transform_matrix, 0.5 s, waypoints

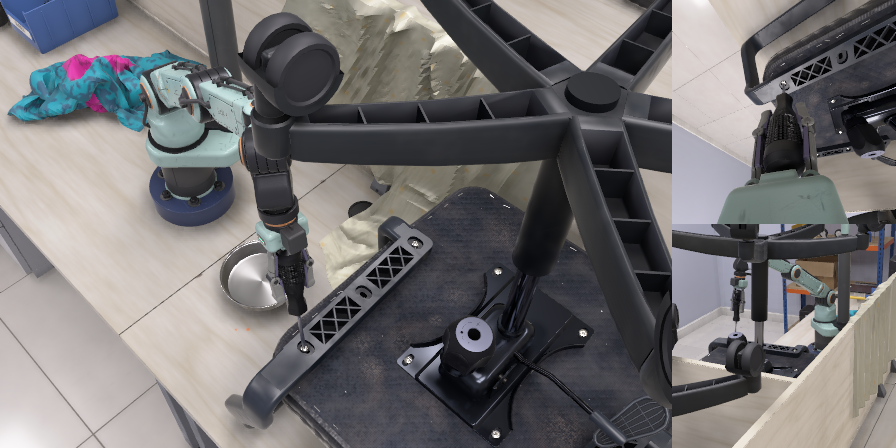R 461 238 1129, 18 9 -98, -56 83 -3, 29. Camera 910 288 1828, -61 1 -79, 1 100 0
matrix: -0.809 -0.559 0.179 0.461 -0.553 0.829 0.088 0.238 -0.198 -0.028 -0.980 1.129; gripper: 0.029

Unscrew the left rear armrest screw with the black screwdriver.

matrix: -0.883 -0.438 0.167 0.460 -0.429 0.899 0.088 0.238 -0.189 0.006 -0.982 1.125; gripper: 0.020
